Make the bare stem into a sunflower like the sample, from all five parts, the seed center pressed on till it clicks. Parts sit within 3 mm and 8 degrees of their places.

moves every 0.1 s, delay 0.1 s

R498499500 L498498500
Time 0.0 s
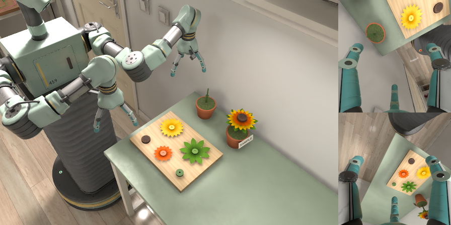C548 R450689410500600500575500567142t500418647i571541647m429541647e392649375 L520689486500600500425500433142t500582647i571459647m429459647e471654444

B500500497
B499498488
B498496475
B496495462
R496498499 L496497499 B495493451
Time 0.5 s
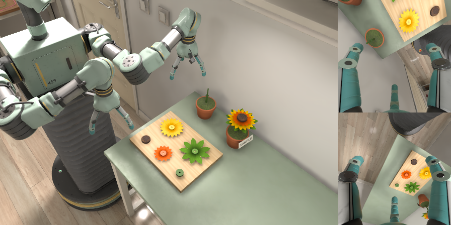C548 R446689405499600500578500563142t500418647i571541647m429541647e387649374 L519689478500600500422500437142t500582647i571459647m429459647e468654440

B495492442
B494491434
B493490428
B493489424
B493490422
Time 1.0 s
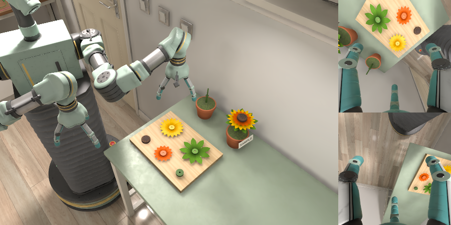C548 R418689389500600500590500543142t500418647i571541647m429541647e357649372 L507689442500600500410500457142t500582647i571459647m429459647e450654418

B492490422
B493490425
B494490430
B494491437
B495492446
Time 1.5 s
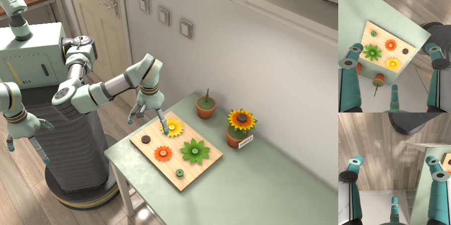C548 R386689379500600500598500518142t500418647i571541647m429541647e319649379 L485688408500600500402500482142t500582647i571459647m429459647e421654397

B496494456
B497496468
B498497480
hold
hold
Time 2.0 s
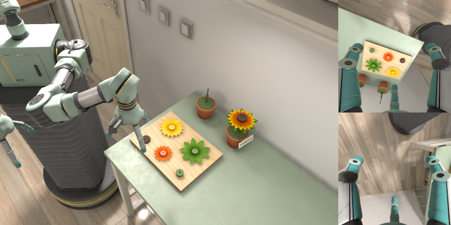C548 R366689377500600500600500504142t500418647i571541647m429541647e300649387 L468688391500600500400500496142t500582647i571459647m429459647e404654390

hold
hold
hold
hold
hold
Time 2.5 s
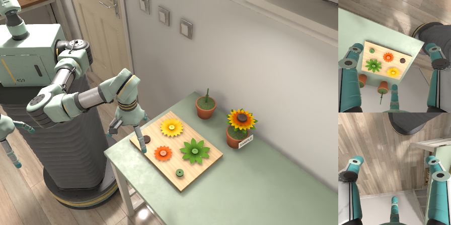C548 R366689377500600500600500504142t500418647i571541647m429541647e299649387 L469689391500600500400500496142t500582647i571459647m429459647e403654390

hold
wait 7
L501501501500503500500t500495500i495503500m505503500
L504504501500507500500t500488500i489506500m511506500
L508509501500511500500t500488500i490506500m510506500
L510512500500514500500t500491500i491505500m509505500
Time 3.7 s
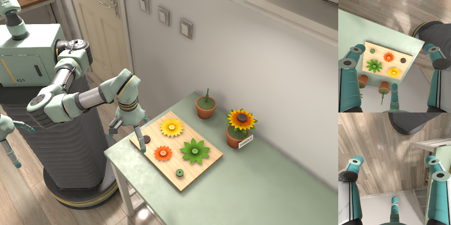C548 R366689377500600500600500504142t500418647i571541647m429541647e299649387 L469689391500600500400500500135t500576647i565462647m435462647e404655390

L512514500500517500500t500494500i490506500m510506500
L514515500500519500500t500495500i490506500m510506500
L515516500499520500500t500495500i491505500m509505500
L516518500499521500500t500493500i490506500m510506500
L516518500500521499500t500492500i490506500m510506500
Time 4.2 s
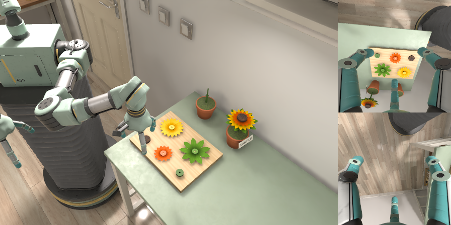C548 R366689377500600500600500504142t500418647i571541647m429541647e299649387 L475696390499600500403499526104t500564647i550471647m450471647e409658390

L516517500500521499500t500492500i490506499m510506499
L515516500500520499500t500492500i490506494m510506494
L515517500499520500500t500491500i490506490m510506490
L515517500500521500500t500491500i490506488m510506488
L516517500500521500500t500489494i496502494m504502494
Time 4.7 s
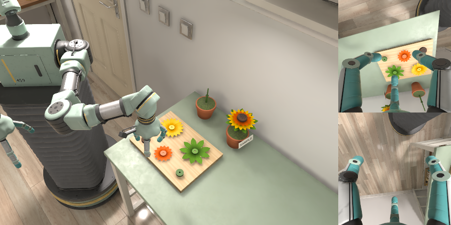C548 R366689377500600500600500504142t500418647i571541647m429541647e299649387 L482704390500600501415500553074t500552647i536480643m464480643e415663390

L516517500500521499500t500488490i497502495m503502495
L516517500499521499500t500488488
L515517500499521500500t500490494i496502497m504502497e514507502
L515517500500521500500t500490499i487507493m513507493e514505503
L516516500500520500500t500502502i500499500m500499500e515506503
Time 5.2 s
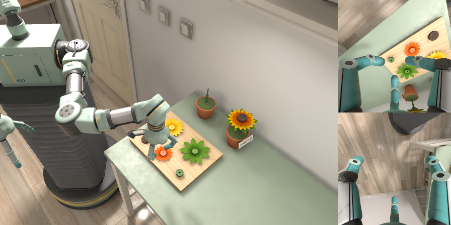C548 R366689377500600500600500504142t500418647i571541647m429541647e299649387 L490713389500600500438500578049t500534636i527484633m472484633e422666391

L516516500500520499500t500502497i504498502m496498502
L516517500499520499500
L515517499499521500500
L515517500500521500500
L515517500500521500500
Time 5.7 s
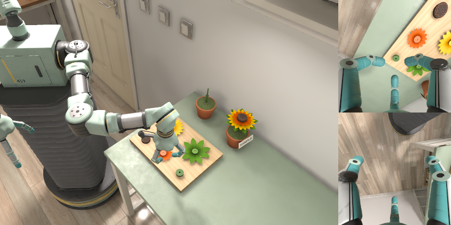C548 R366689377500600500600500504142t500418647i571541647m429541647e299649387 L499722389500600500469500595046t500532633i527485633m473485633e429669392

L515517500500521499500
L515517500499521499500
L515517500499521499500
L515518500500520500500
L514518500500520500500
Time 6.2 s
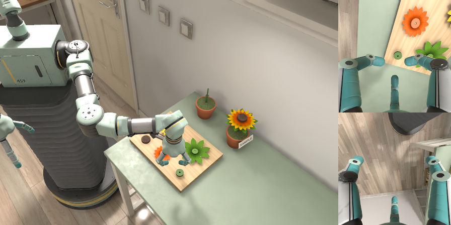C548 R366689377500600500600500504142t500418647i571541647m429541647e299649387 L506731388500600500502500600047t500532633i527484633m473485633e436673394

L512518500500520500500
L509517501499518499500
L507514501499515499500
L503511501500511499500
L501508501500508500500
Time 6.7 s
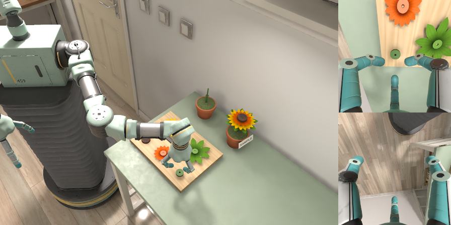C548 R366689377500600500600500504142t500418647i571541647m429541647e299649387 L512740388500600500531500595047t500532633i527484633m473485633e442677397

L499504501500505500500
hold
hold
hold
hold
hold
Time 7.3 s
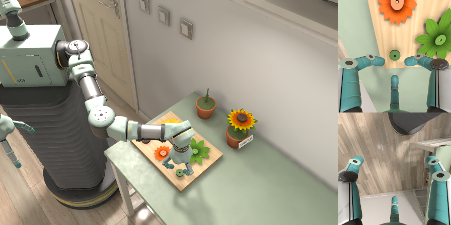C548 R366689377500600500600500504142t500418647i571541647m429541647e299649387 L512742388500600500538500592047t500532633i527484633m473485633e443679398

L499497501
L498496502
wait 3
L499499501
L499506501
L499515500
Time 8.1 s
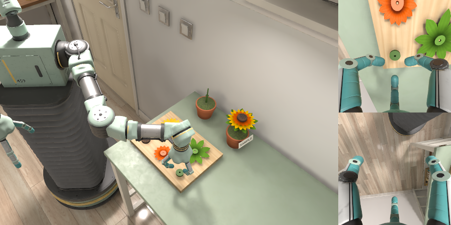C548 R366689377500600500600500504142t500418647i571541647m429541647e299649387 L512742388500600500538500592047t500532633i527484633m473485633e442678397

L499524499
L500528499
L500528500
L499524501
L499517501
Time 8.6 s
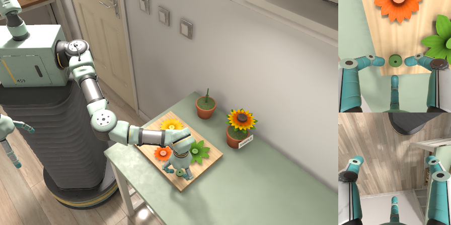C548 R366689377500600500600500504142t500418647i571541647m429541647e299649387 L512753387500600500538500592047t500532633i527484633m473485633e443686399

L499510501
hold
hold
hold
Lt500497500i496502500m504502500
Lt500496500
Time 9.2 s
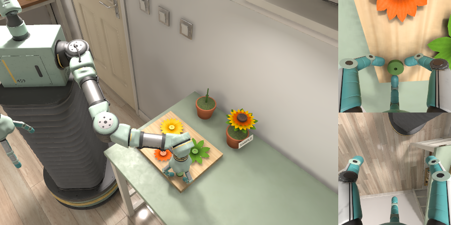C548 R366689377500600500600500504142t500418647i571541647m429541647e299649387 L512758387500600500538500592047t500532633i527484633m473485633e444690400

Li495502500m505502500
Lt500494500i496502500m504502500
Lt500494500i496503500m504503500
Li496503500m504503500
Lt500502500i496503500m504503500
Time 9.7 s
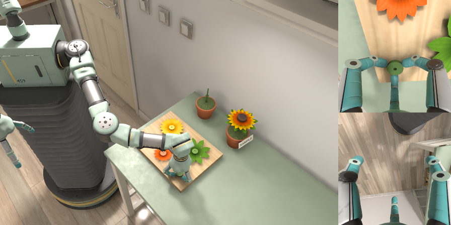C548 R366689377500600500600500504142t500418647i571541647m429541647e299649387 L512758387500600500538500592033t500525633i521488633m479488633e444690400

Li499500500m505502500
Lt500500499i499501499m501500499
Lt500495498i496502497m504502497
Lt500492496i492505495m506504495
Lt500493497m506504496
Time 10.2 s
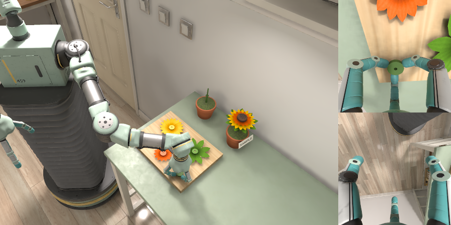C548 R366689377500600500600500504142t500418647i571541647m429541647e299649387 L512758387500600500538500592029t500525632i519489632m482490632e444690400

Lm506504497
L499495502i494505497
L499490502
L500482504
L501475508
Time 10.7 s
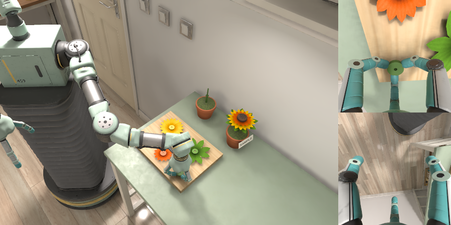C548 R366689377500600500600500504142t500418647i571541647m429541647e299649387 L512757387500600500538500592027t500524632i518489632m483490632e443689400

L505469517
L509465526
L513464536
L515464542i494506496m505505497e515470504
L517465546
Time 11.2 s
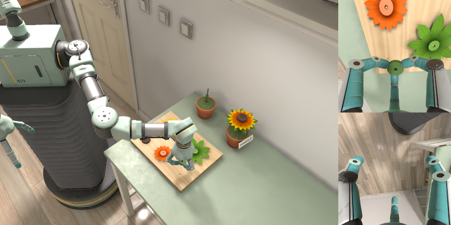C548 R366689377500600500600500504142t500418647i571541647m429541647e299649387 L516744395500600500538500592027t500524632i518489632m483490632e445680399

L517466547
L518468548
L517468548
L518468548
L518469548
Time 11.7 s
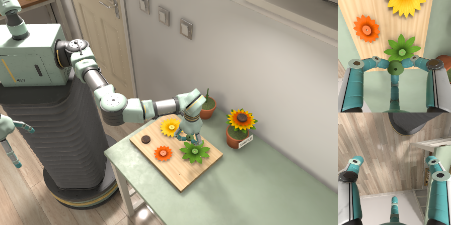C548 R366689377500600500600500504142t500418647i571541647m429541647e299649387 L523731414500600500538500592027t500524632i518490632m483491632e455666403

L518470549
L518471549
L518473550
L519476551
L519480553
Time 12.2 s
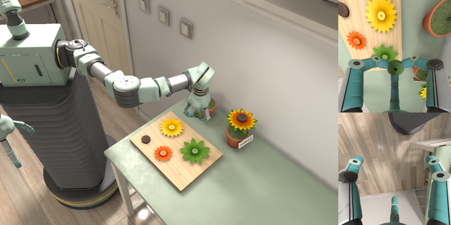C548 R366689377500600500600500504142t500418647i571541647m429541647e299649387 L532718436500600500538500592027t500524632i518490632m483491632e467655414

L519484552
L517489547
L515494540
L511497531
L507498523t500493496i495506496m504505497
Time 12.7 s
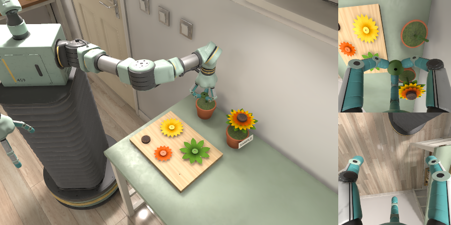C548 R366689377500600500600500504142t500418647i571541647m429541647e299649387 L540711458500600500538500592027t500524632i518490632m483491632e479650428

L503498513
hold
hold
L499498501
hold
L500498502
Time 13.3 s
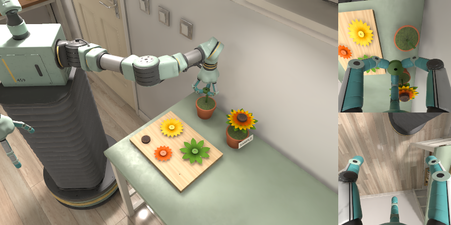C548 R366689377500600500600500504142t500418647i571541647m429541647e299649387 L543711466500600500538500592027t500524632i518490632m483491632e482650432

L501499508
L504501515
L507503524
L509504529
L508505529
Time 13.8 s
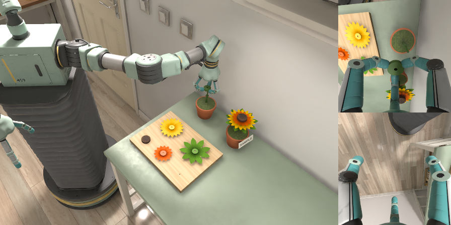C548 R366689377500600500600500504142t500418647i571541647m429541647e299649387 L545712471500600500538500592027t500524632i518490632m483491632e484650436

L507505524
L504506515
L501506508
L499505503
L499505501
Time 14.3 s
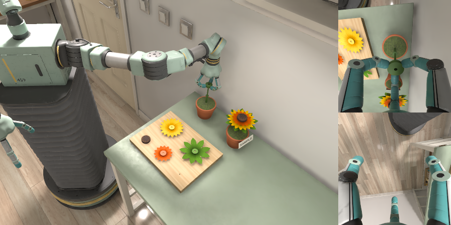C548 R366689377500600500600500504142t500418647i571541647m429541647e299649387 L548715479500600500538500592027t500524632i518490632m483491632e488652443

L499504501
L499504501
L498503501
L498503501
hold
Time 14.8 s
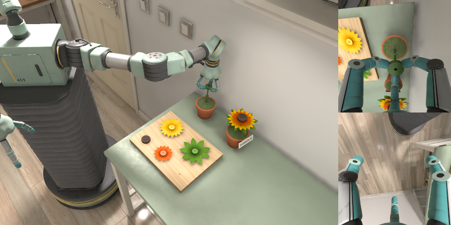C548 R366689377500600500600500504142t500418647i571541647m429541647e299649387 L548718479500600500538500592027t500524632i518490632m483491632e488654443

Lt500492496i496506497m503505497
hold
hold
L499503501
L499508501
L499515501
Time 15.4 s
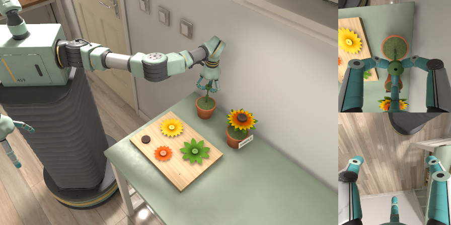C548 R366689377500600500600500504142t500418647i571541647m429541647e299649387 L548718479500600500538500592027t500524632i518490632m482491632e488654443

L499518501
L499518502
L499516502
L499512502
L499508501
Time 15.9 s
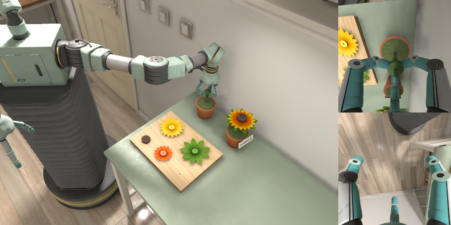C548 R366689377500600500600500504142t500418647i571541647m429541647e299649387 L548726479500600500538500592027t500524632i518490632m482491632e489658443

hold
hold
hold
Lt500494497i497505497m503504498
Lt500498499i499502499m501501499
Lt500501500i501500500m499500500
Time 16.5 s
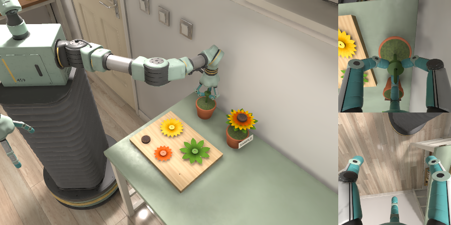C548 R366689377500600500600500504142t500418647i571541647m429541647e299649387 L548729479500600500538500592027t500524632i518490632m482491632e489660443

Lt500502500i502499500m498499500
Lt500503500i503499500m497499500
Lt500504500i503498500m496498500
Lt500506500i507496500m492496500
Lm493496500
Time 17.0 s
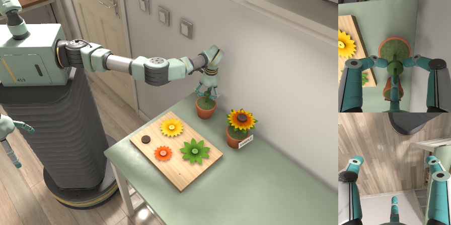C548 R366689377500600500600500504142t500418647i571541647m429541647e299649387 L548729479500600500538500592036t500528632i522488632m479488632e489660443

Lt500502500
hold
hold
L499497501m500499500
L499496501
L499494501
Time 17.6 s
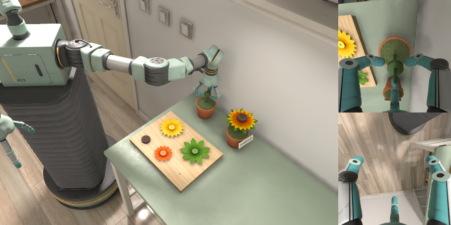C548 R366689377500600500600500504142t500418647i571541647m429541647e299649387 L548729479500600500538500592047t500531632i527485632m473485632e489660443

L498492501
L498484501
L499476501
L499471501
L499470501
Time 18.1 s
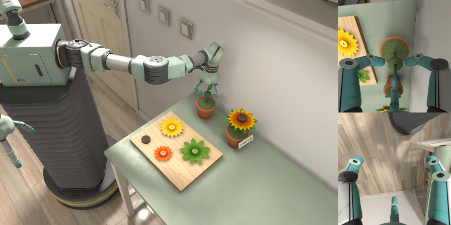C548 R366689377500600500600500504142t500418647i571541647m429541647e299649387 L548725479500600500538500592047t500531632i527485632m473484632e489657443

L498470500
L497471496
L493475483
L489480468
L486482455
